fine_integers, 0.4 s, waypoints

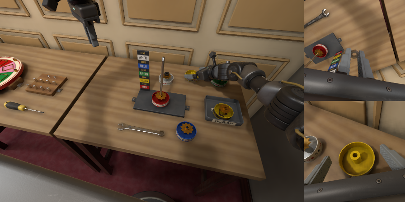R 816 -48 42, 55 61 -57, 74 -67 0, 108. L 538 344 317, 0 0 -100, 59 80 0, 16. Base. Head 15 50. Camera 125 20 567, 62 17 -77, 26 -97 0
81605,-4841,4233,-22808,-10163,-11851,10829,53808,34420,31694,-9822,-29811,-56,1601,0,0,0,2609,8760

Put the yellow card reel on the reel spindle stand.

82014,-4624,2664,-22781,-10169,-11895,9829,53801,34416,31704,-9823,-29811,-58,2,2,0,-2,2602,8760
